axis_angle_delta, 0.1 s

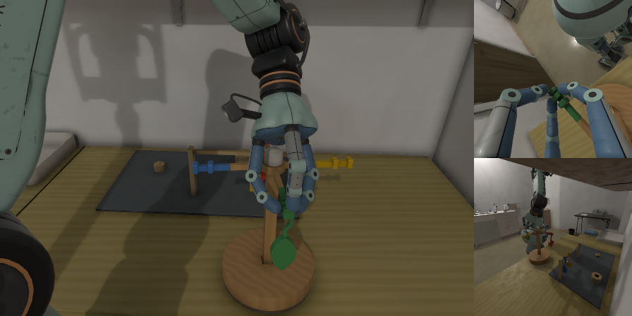R 71 -335 273, -66 12 -75, 74 -7 -66, 19, tips 0 -17 145, 16 8 146, -15 7 146. Base. Camera -265 -177 550, 84 -21 -50, -25 -97 0

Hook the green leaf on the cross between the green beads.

position: -0.5 0.1 -0.3; rotation: -0.37 -0.88 0.31 0.1; gripper: 0.4; thumb: 0.0 0.0 0.0; index: -0.4 -0.1 -0.1; middle: 0.4 0.0 -0.1
